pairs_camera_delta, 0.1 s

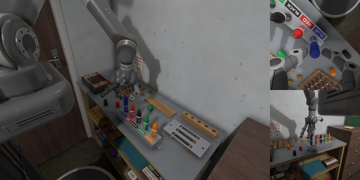R -52 40 732, -6 83 56, -98 -15 11, 32, tips 0 -29 176, 30 122 159, 0 27 178, -30 122 160. Base. Camera 584, 2 -83 -55

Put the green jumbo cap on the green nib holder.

position x=+6 y=-21 z=-11 rotation rx=+0.0 ry=-0.8 rz=-0.6 grip=+1 thumb thumb_x=+0 thumb_y=+0 thumb_z=+0 index index_x=+0 index_y=+2 index_z=-2 middle middle_x=+0 middle_y=+0 middle_z=+0 ring ring_x=+0 ring_y=+3 ring_z=-2 | base forward=+0 left=+0 turn_left=+0.0
